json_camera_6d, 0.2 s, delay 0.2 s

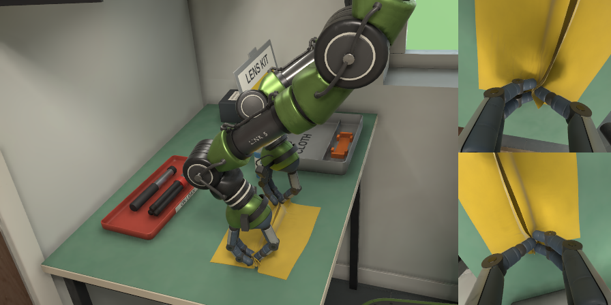R 119 107 1095, 5 86 51, -84 -25 49, 0, tips 0 -7 142, 12 5 146, -12 6 144. L 51 217 956, 11 87 48, 97 2 -25, 0, tips 0 8 140, 12 -5 143, -12 -7 143. Base. Camera 668, -11 -87 -48
{"right": {"position": [0.119, 0.107, 1.095], "rotation": [-0.545, 0.451, -0.707, -0.837, -0.246, 0.488], "gripper": 0.000, "thumb": [0.000, -0.007, 0.142], "index": [0.012, 0.005, 0.146], "middle": [-0.012, 0.006, 0.144]}, "left": {"position": [0.051, 0.217, 0.956], "rotation": [0.228, -0.493, 0.839, 0.967, 0.017, -0.253], "gripper": 0.000, "thumb": [0.000, 0.008, 0.140], "index": [0.012, -0.005, 0.143], "middle": [-0.012, -0.007, 0.143]}, "base": [0.000, 0.000, 0.000]}

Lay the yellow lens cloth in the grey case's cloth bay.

{"right": {"position": [0.119, 0.108, 1.095], "rotation": [-0.545, 0.451, -0.707, -0.837, -0.245, 0.489], "gripper": 0.000, "thumb": [0.000, -0.001, 0.140], "index": [0.012, -0.002, 0.143], "middle": [-0.012, 0.002, 0.143]}, "left": {"position": [0.051, 0.214, 0.954], "rotation": [0.228, -0.493, 0.839, 0.967, 0.016, -0.253], "gripper": 0.000, "thumb": [0.000, 0.008, 0.141], "index": [0.012, -0.003, 0.143], "middle": [-0.012, -0.004, 0.143]}, "base": [0.000, 0.000, 0.000]}
